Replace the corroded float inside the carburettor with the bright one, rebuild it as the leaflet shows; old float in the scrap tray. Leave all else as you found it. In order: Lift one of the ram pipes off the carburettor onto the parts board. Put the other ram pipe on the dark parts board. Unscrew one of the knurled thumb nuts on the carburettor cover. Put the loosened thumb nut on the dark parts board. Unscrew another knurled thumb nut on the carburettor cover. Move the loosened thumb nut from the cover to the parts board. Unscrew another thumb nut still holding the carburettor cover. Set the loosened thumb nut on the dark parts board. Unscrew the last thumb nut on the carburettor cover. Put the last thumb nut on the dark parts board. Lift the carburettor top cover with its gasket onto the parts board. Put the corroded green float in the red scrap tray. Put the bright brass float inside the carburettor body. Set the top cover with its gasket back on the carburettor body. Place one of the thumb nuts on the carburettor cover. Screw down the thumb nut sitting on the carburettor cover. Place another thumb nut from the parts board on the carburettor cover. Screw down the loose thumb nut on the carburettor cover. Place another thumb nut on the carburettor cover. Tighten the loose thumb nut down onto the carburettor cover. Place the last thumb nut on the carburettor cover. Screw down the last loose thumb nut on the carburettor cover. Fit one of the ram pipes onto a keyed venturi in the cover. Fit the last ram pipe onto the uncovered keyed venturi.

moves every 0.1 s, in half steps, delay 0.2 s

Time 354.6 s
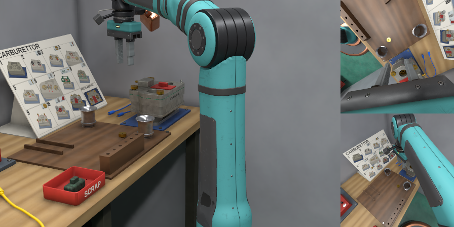C518 R464584633500600500421500562038

R495626460499364502500
R497628470499366502500
R498626481499372502500
R499616488500382500500
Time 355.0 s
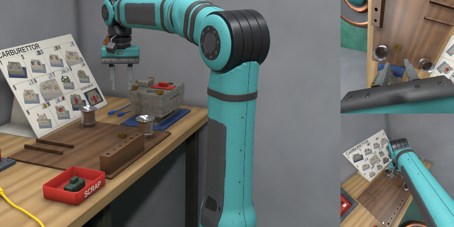C518 R463603622501600500401501487038

R501596494500404500500
R502574496500428500500
R502544496499458502500
hold
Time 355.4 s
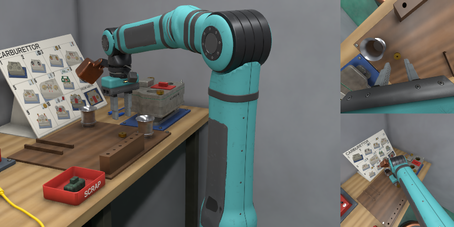C518 R462624619501600500433501426038

hold
hold
hold
hold
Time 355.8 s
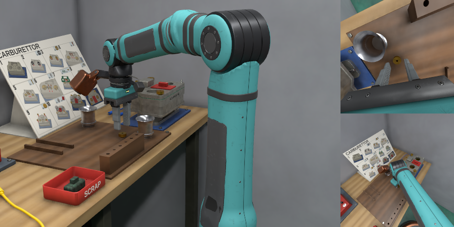C518 R463630619500600500448500414038

hold
R502498501
hold
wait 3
R501510498
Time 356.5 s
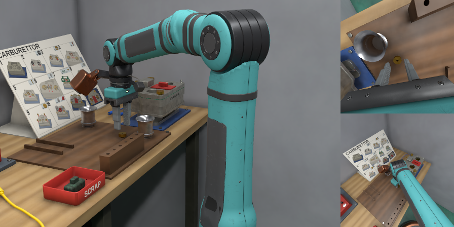C518 R463630619500600500448500415038

R501522498
R501534498
R501536498
R501528498
R501518498
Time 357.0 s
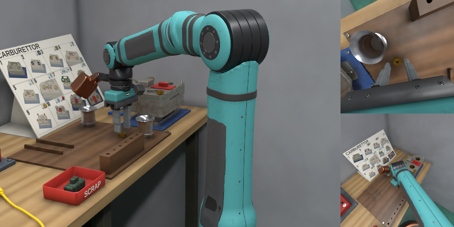C518 R463633619500600500448500415038

hold
R501500498
hold
R501496498502500501462
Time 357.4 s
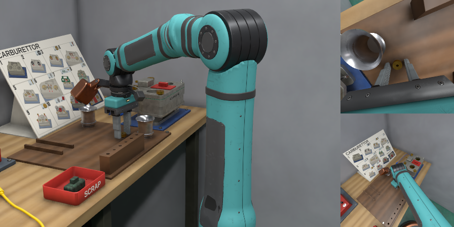C518 R463637619500600500448500415038

hold
R501498498
hold
hold
hold
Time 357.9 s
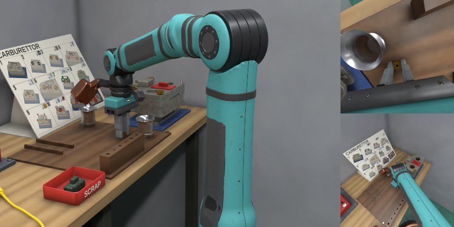C518 R463637619500600500448500415022

R501472498500492500500
R502440501500484500500
R505396507500466500500
R514368516500454500500
R529358536498442499500
R545364558498438499500
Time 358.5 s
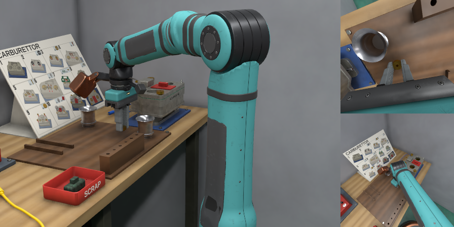C518 R463629620500600501455500411022

R562394586498436499500
R578428610501436498500
R589462626501436498500
R595484634501436498500
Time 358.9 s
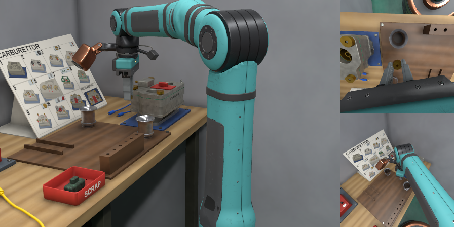C518 R469607628499600500489500401022

R597494634501438498500
R597500634501438498500
R597500634501436498500
R596500636501436498500
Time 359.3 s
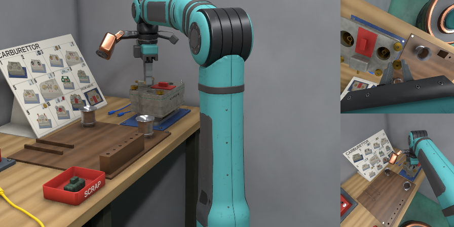C518 R484602650499600500526500404022

R595502634501438498500
R589506626501442498500
R572518598501452498500
R549526569501466498500
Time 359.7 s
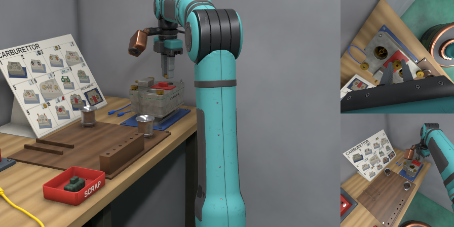C518 R499602673499600500560500420022

R525522535503482499500
hold
R502504501
hold
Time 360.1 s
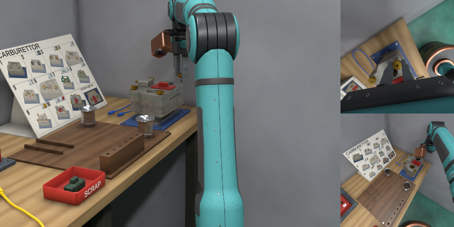C518 R509605687500600500577500436022

hold
hold
hold
R499496497
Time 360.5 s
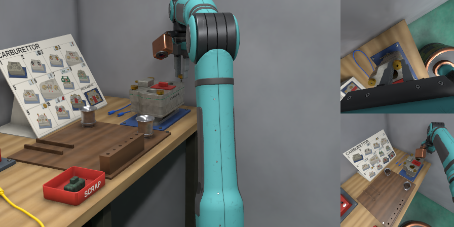C518 R510606688500600500577500436022

R497496496
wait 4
R499498497500502500500
R499502497500514500500
R499506497500530500500
R499508497500542500500
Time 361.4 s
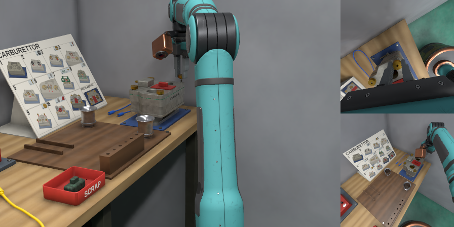C518 R509606687500600500577500436022

R499506497500544500500
R499504497500532500500
hold
hold
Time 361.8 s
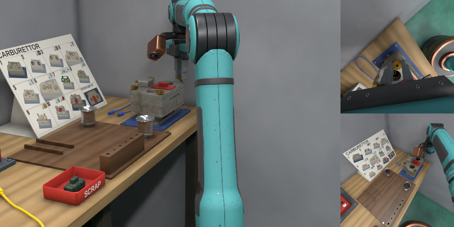C518 R509608687500600500563500422022

hold
hold
R499500497
R499504497500506500500
R499504497500540500500
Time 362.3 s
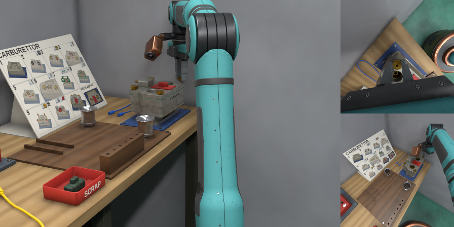C518 R509608687500600500557500418022

R499502497500580500500
R499500497500610500500
R499500497500622500500
R499500497500624500500
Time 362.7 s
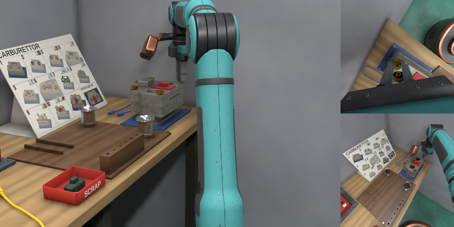C518 R509609688500600500532500405022

R499500497500624500500
R499500497500624500500
R499500497500618500500
R499500497500584500500
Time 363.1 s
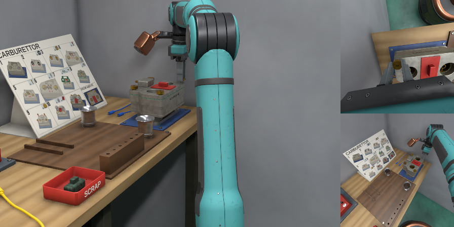C518 R509609688500600500462500408022

R499500497500538500510
R499500497500472500508
R499500497500418500500
R500498496500382500500
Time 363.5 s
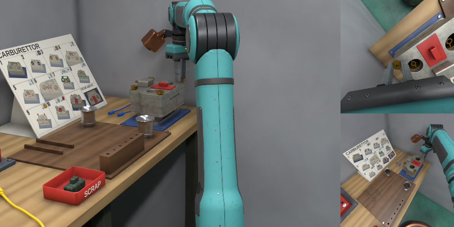C518 R509609688500600500426500433031

R500496496500370500500
R500496496500366500500
R499496497500366500500
R499496497500366500500
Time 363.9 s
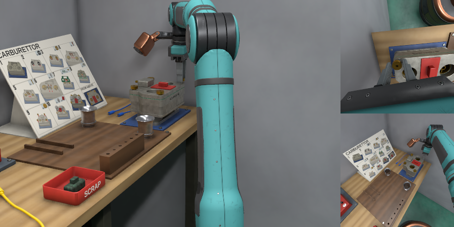C518 R509609687500600500482500402030

R499498497500374500500
R499498497498410499500
R499498497498460499470
R499496497498530499500
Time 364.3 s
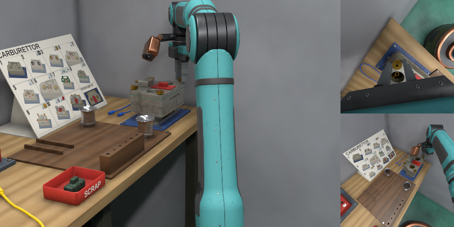C518 R509609687500600501555501417030

R499496497500584500500
R499498497500618500500
R499498497500630500500
R499498497500634500500
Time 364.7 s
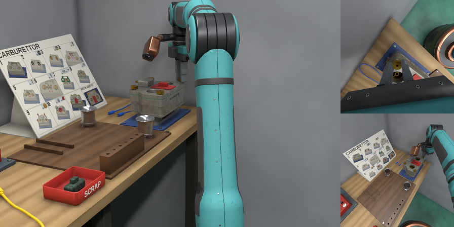C518 R509609687500600500541500409022

R499498497500634500500
R500498496500634500500
R500498496500626500500
R500498496500590500500
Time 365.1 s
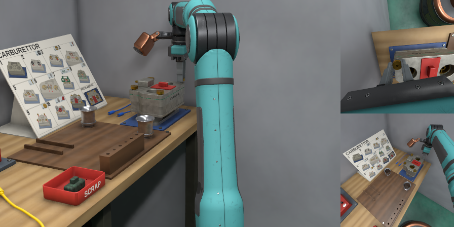C518 R509609688500600500464500407022

R500496496500540500510
R500496496500472500508
R500496496500416500500
R499498497500380500500
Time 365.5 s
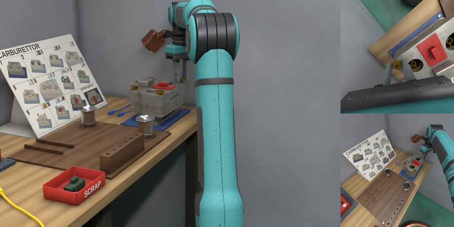C518 R509609688500600500426500433032

R499498497500368500500
R499498497500366500500
R499498497500368500500
R501496498500368500500
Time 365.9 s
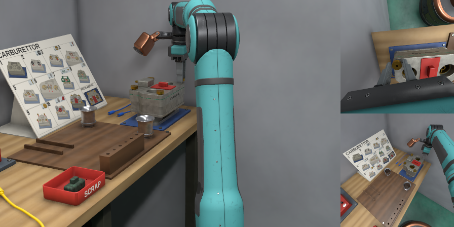C518 R509609687500600500482500402030

R501496498500374500500
R501496498500410500500
R499498497500460500470
R499498497498528499500
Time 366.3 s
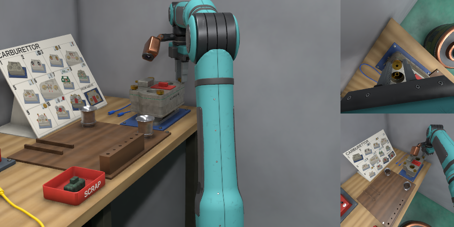C518 R509609687500600500555501417030

R499498497498584499500
R499498497500618500500
R499498497500632500500
R499498497500634500500
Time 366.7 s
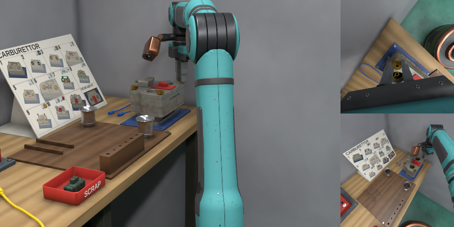C518 R509609688500600500541500409022

R499498497500634500500
R499498497500632500500
R499498497500626500500
R499498497500590500500
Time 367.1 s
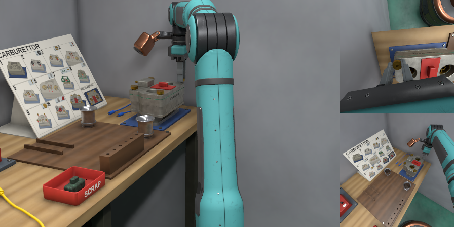C518 R509609688500600500464500407022

R499498497500540500510
R499498497500472500508
R499498497500416500500
R500496496500382500500
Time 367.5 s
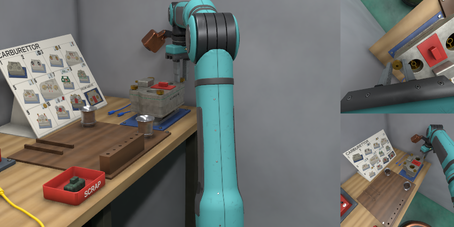C518 R509609688500600500426500433032

R500496496500368500500
R499496497500366500500
R499498497500366500500
R499498497500368500500
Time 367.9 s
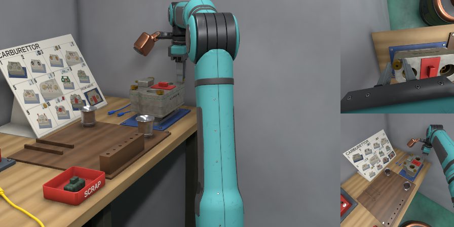C518 R509609687500600500482500402030

R499498497498374499500
R499496497498410499500
hold
R499496497500486500500
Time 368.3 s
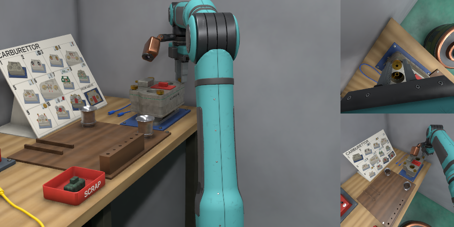C518 R509609687500600500555500417030

hold
hold
hold
R501498498500544500470
R501498498500588500500
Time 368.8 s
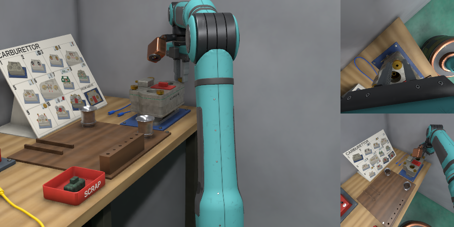C518 R509609687500600500565500424030

R499498497500622500500
R499498497500632500500
R499498497500632500500
R499498497500634500500
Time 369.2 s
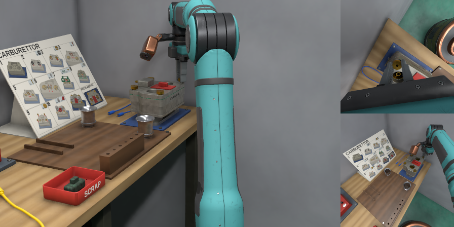C518 R509609687500600500532500405022

R500498496500632500500
R500498496500626500500
R500498496500590500500
R500498496500540500510
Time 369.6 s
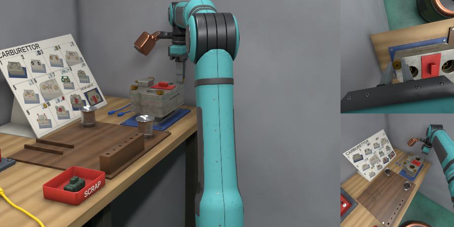C518 R509609688500600500455500411022

R500498496500472500508
R500498496500416500500
R499496497500382500500
R499496497500368500500
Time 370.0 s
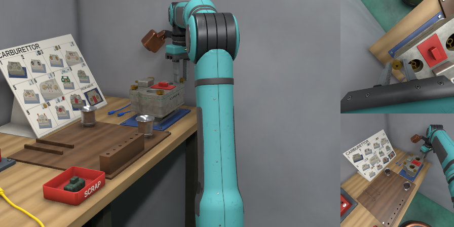C518 R509610687500600500428500430030

R499496497500366500500
R499498497500366500500
R499498497500368500500
R501498498500374500500
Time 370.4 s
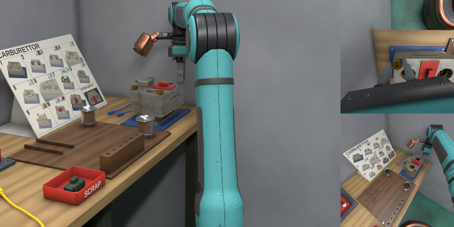C518 R509609687500600500492500400030

R501496498500410500500
R499496497500460500470
R499496497498530499500
R499498497498584499500
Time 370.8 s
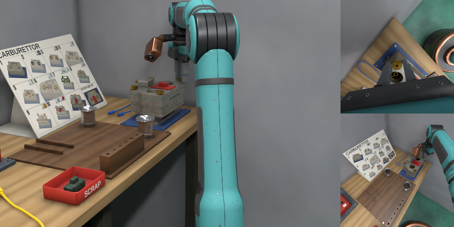C518 R509610687499600500560501420030

R499498497500618500500
R499498497500630500500
R499498497500634500500
R499498497500634500500
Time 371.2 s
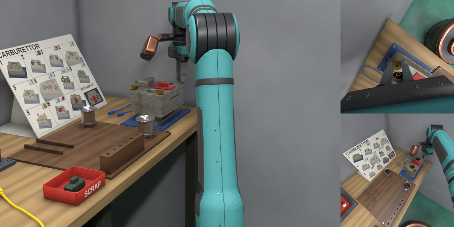C518 R509609688500600500532500405022

R499498497500634500500
R499498497500626500500
R499498497500590500500
R499498497500540500510
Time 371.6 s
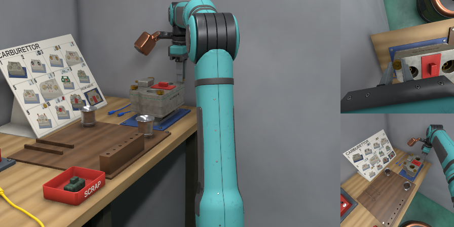C518 R509609688500600500455500411022

R499498497500472500508
R499498497500416500500
R500496496500382500500
R500496496500368500500
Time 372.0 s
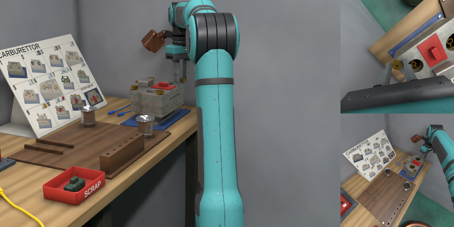C518 R509610688500600500428500431031

R499496497500366500500
R499498497500366500500
R499498497500366500500
R499498497500374500500
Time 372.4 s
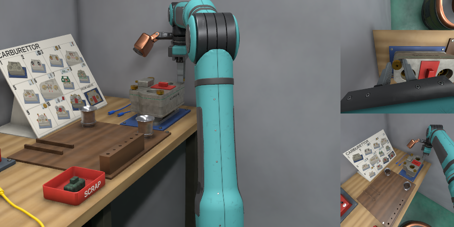C518 R509610687500600500492500400030

R499496497500410500500
R499496497500460500470
R501496498498530499500
R501498498498584499500
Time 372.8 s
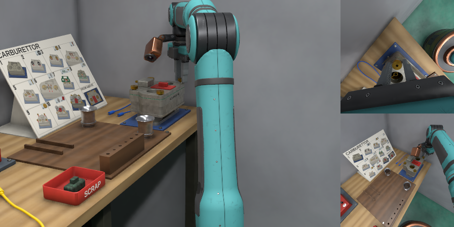C518 R509610687500600500560501420030

R501498498500620500500
R499498497500632500500
R499498497500634500500
R499498497500634500500
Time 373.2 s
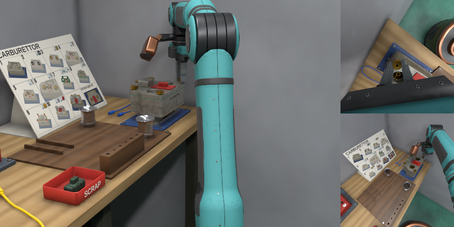C518 R509610687500600500532500405022

R500498496500634500500
R500498496500626500500
R500498496500590500500
R500498496500540500510
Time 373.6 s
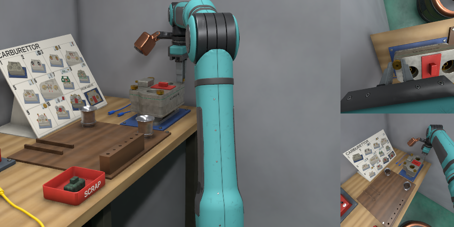C518 R509610688500600500455500411022

R500498496500472500508
R500496496500416500500
R499496497500382500500
R499496497500368500500
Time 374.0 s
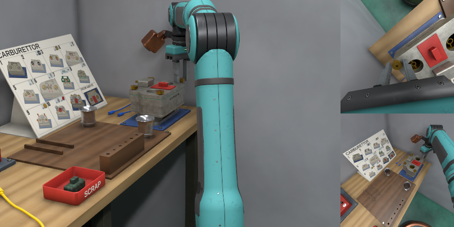C518 R509610687500600500428500431030

R499498497500366500500
R499498497500366500500
R501498498500368500500
R501496498500374500500
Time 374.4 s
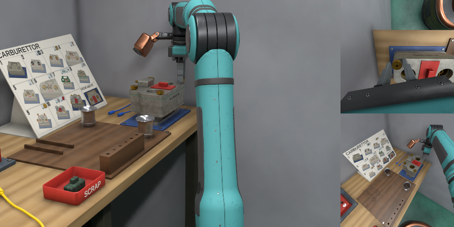C518 R509610687500600500492500400030

R501496498498410499500
R499496497
hold
R499498497501498498500
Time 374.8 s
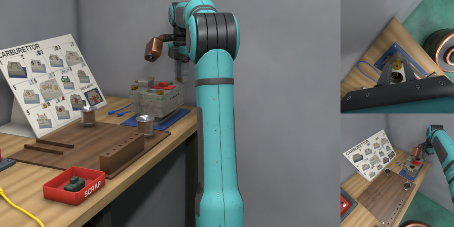C518 R509610687499600500560501420030

hold
hold
hold
R499496497500544500470
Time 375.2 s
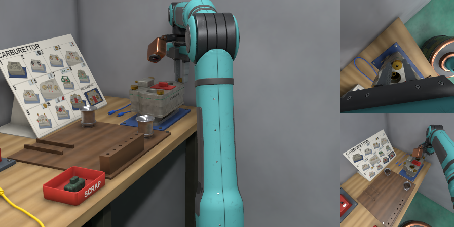C518 R509610687500600500565500424030

R499496497500588500500
R499496497500622500500
R499496497502632501500
R499496497502634501500
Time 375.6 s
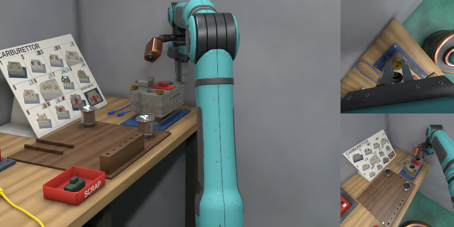C518 R509610688501600500549500413022

R499496497502634501500
R499496497502632501500
R499496497502626501500
R499496497502590501500
